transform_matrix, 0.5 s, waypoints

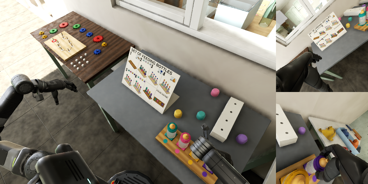R 383 -380 141, 0 0 -100, 26 -97 0, 49, tips 13 14 124, 24 78 126, 7 78 126, -10 44 56, -22 41 51. L 329 433 294, 0 -1 -100, -94 34 0, 96, tips 15 12 123, 21 -106 124, 4 -106 125, -13 -107 122, -28 -104 102. Base. Camera 97 -199 974, 49 33 -81, 45 -89 -10
right matrix: 0.966 0.258 0.002 0.383 0.258 -0.966 0.003 -0.380 0.002 -0.002 -1.000 0.141; gripper: 0.049; thumb: 0.013 0.014 0.124; index: 0.024 0.078 0.126; middle: 0.007 0.078 0.126; ring: -0.010 0.044 0.056; little: -0.022 0.041 0.051
left matrix: -0.338 -0.941 0.002 0.329 -0.941 0.338 -0.006 0.433 0.004 -0.004 -1.000 0.294; gripper: 0.096; thumb: 0.015 0.012 0.123; index: 0.021 -0.106 0.124; middle: 0.004 -0.106 0.125; ring: -0.013 -0.107 0.122; little: -0.028 -0.104 0.102
base: 0.000 0.000 0.000

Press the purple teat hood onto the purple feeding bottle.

right matrix: 0.965 0.261 0.001 0.384 0.261 -0.965 0.003 -0.380 0.002 -0.003 -1.000 0.162; gripper: 0.069; thumb: 0.014 0.005 0.125; index: 0.023 0.089 0.126; middle: 0.007 0.090 0.126; ring: -0.010 0.041 0.063; little: -0.021 0.039 0.057
left matrix: -0.338 -0.941 0.002 0.329 -0.941 0.338 -0.005 0.433 0.004 -0.003 -1.000 0.294
